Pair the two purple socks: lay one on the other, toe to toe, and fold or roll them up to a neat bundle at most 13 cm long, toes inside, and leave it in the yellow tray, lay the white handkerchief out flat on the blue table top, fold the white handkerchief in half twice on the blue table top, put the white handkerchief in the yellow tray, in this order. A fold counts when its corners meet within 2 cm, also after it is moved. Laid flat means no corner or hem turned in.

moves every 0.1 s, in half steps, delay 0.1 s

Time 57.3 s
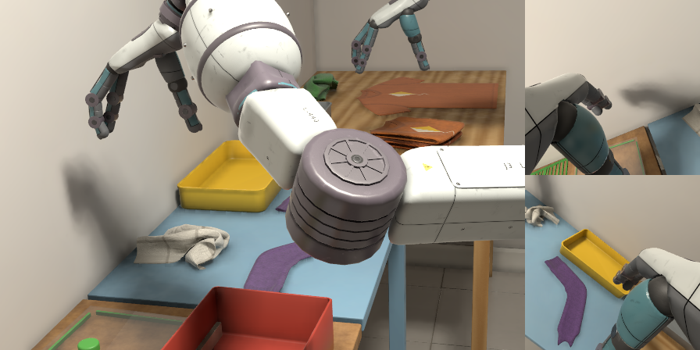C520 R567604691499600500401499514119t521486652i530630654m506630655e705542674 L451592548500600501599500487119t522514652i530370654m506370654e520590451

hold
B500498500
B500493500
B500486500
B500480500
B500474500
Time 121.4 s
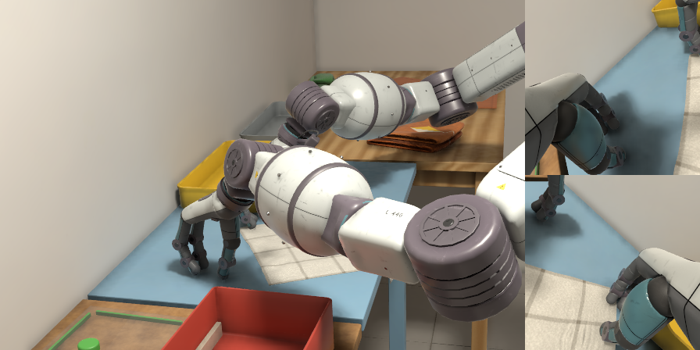C520 R491667629503600503400502507030t521533653i529584655m506583654e600629702 L467666574493600504583508445030t522467653i530417654m506416654e554615461

Ri501503500
hold
hold
hold
Ri500502501
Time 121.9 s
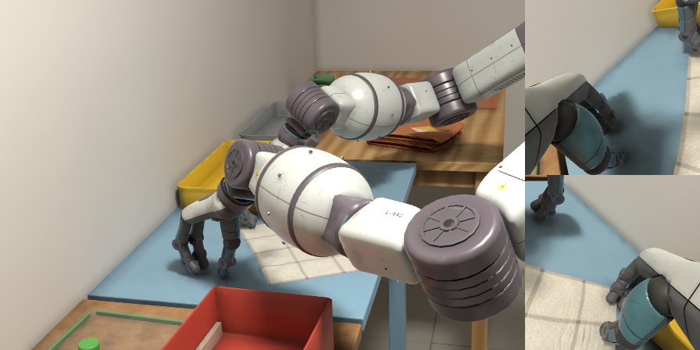C520 R491667629503600503400502508030t521533653i530584654m506583654e600629702 L467666574493600504583508445030t521467653i530417654m506416654e554615461

hold
Lt500501499
hold
L502500499t500501500
L518490499500496500500
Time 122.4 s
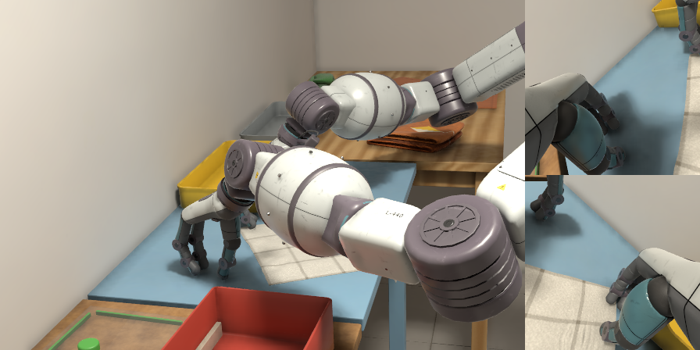C520 R490667629502600503400502508030t521533653i530584655m506583654e600629702 L467667573493600504583508445030t521467652i530417654m506416654e555615460

R500506500i500502501 L539478499499492498500
L556480500499482496500e511502487
L567492501498472494500e510510493
L571500502498468494500e512518499
Ri500502500 L571502502498468494500e511522503
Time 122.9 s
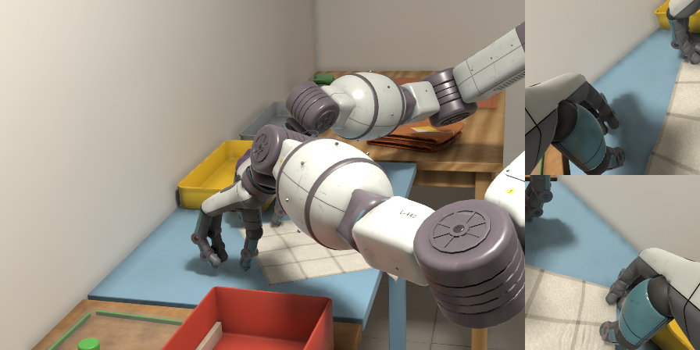C520 R490667629502600503400502508030t521533653i530583655m506583654e600629702 L483663573496600502592505462031t521468653i530417654m506416654e558618457

L571500500496468493500e507522510
L571502500496468493500e504522515
L567502501496468493500e503522518
L563504503496470493500e502522520
L544514502496480495500
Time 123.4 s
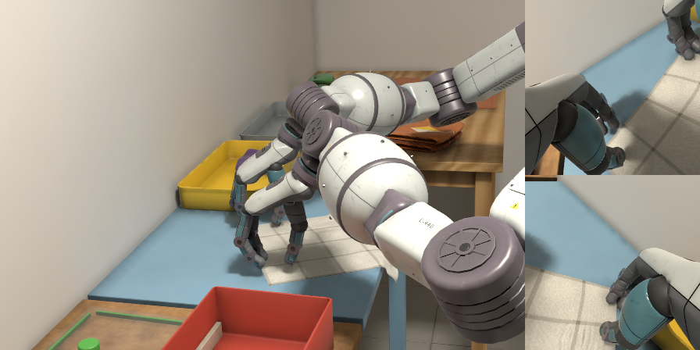C520 R490667629502600503400502508030t521533653i530583655m506583654e600629702 L500663573501600501599499488031t521468653i530417654m506416654e560624460

L521522500497490497500
L506526500
L500522500499500498500
R500506500500504500500 L491514498500506500500
R499506498500508500500 L480510495500512500500
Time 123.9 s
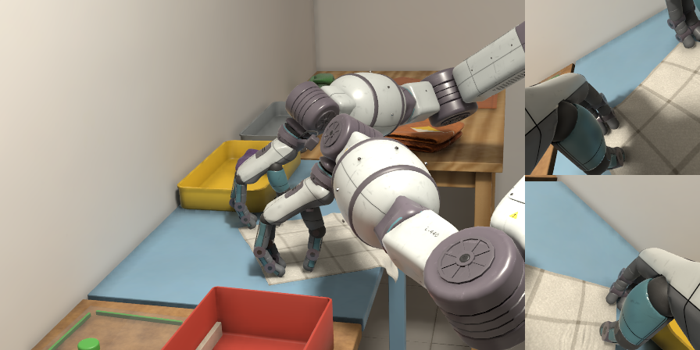C520 R490667629502600503400502508030t521533653i530583655m506583654e600629702 L504667573502600500600498495030t521468653i530418654m506417654e561626461

R499506496499512498500 L466508491499516498500i499497501
R499508496501516498500i500501500 L455508488499522498500t500499500i499496502m500499501
R499508496501518498500 L448508486499524498500i499495502e494474479
R499508496501520498500 L446510486500526500500i500493502m500498501e493474481
R499508496499520498500 L445510491500526500500i500492502
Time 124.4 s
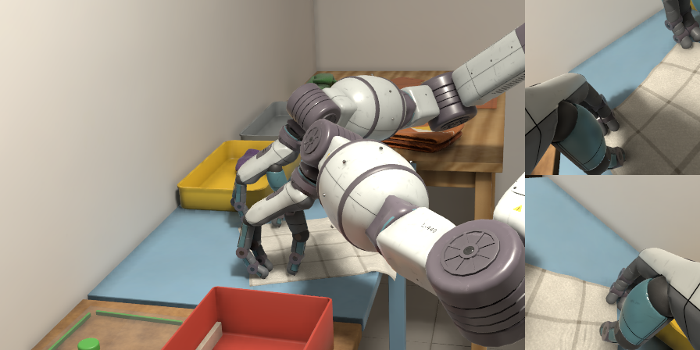C520 R491667628503600503403502523030t521533653i530583654m506583654e598632698 L493667570502600499596498474028t521468653i529422654m506418654e560620457

R499506496499520498500 L444510493499526498500i500491502
R499506496501518498500e487504485 L444510495499526498500i500490502
R497506497502518499500 L447510497499524498500i500489502m500498501
R497506497502516499500 L456512498500520500500i501489502
R497506497501510498500 L466512499500514500500i501489502
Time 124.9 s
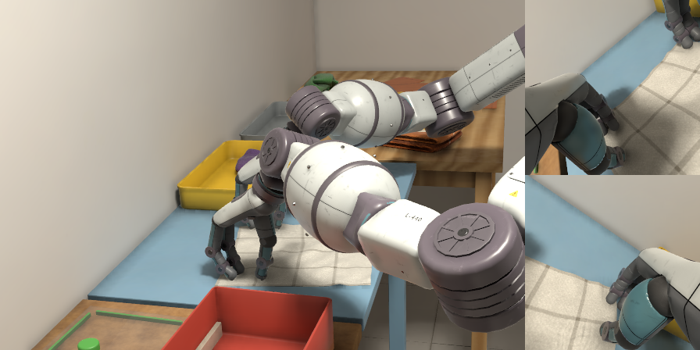C520 R491667627503600502408502538030t521533653i530583654m506583654e596634694 L481667570502600498589497454030t521468653i530419654m506417655e557616457

R498506499499506498500i500502501 L481512499500508500500
hold
L496512499499500498500i500490501
hold
hold
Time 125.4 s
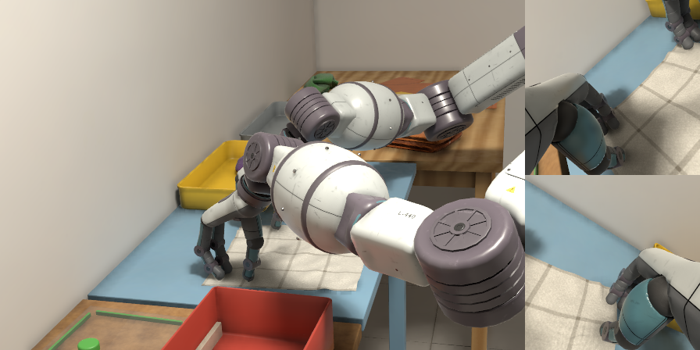C520 R491667626503600502409502542030t521533653i530583655m506583654e595634693 L478667570502600499586498449032t522468653i530415654m506417655e556615457

R506490498 L501496498
R515474494499498498500i500503501 L509478495498498499500i500494502
R528460488500492500500i500501500 L519460494498494501500i499500501e499480488
R547456482498486501500t500498500m500501500 L534452494500488500500t500503500i500504499m500498499
R562462478499480502500t500495500i500503499m500505500 L550460492500482500500t500506500i500501498m500495499
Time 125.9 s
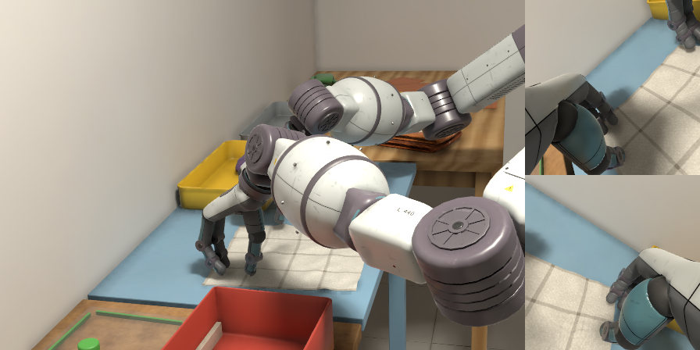C520 R495661624503600502407502538031t521533653i530585655m506583654e597633696 L481661569502600499588498452035t522468653i530409656m506415655e557612455

R568476476497478503500t500492500i500506499m500508500e531492535 L557474490501476502500t500507500i500498499m500494500
R558484479496480501500i500506500 L557484488501472502500m500495500
R543490483498484501500 L555488488500472500500t500503500
R523496491 L545490491500478500500e508504493
R508500498 L534494494498484501500e503500497
